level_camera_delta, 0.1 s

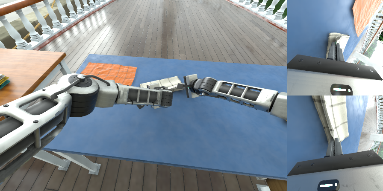R 218 505 493, -22 69 69, -22 -72 66, 3. L 31 506 432, -23 69 68, -21 -72 66, 2. Base. Head -3 50. Camera 1334, 0 77 64, 100 0 0

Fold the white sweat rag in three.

R500500500500500501507 L500500499500500500515 E500500
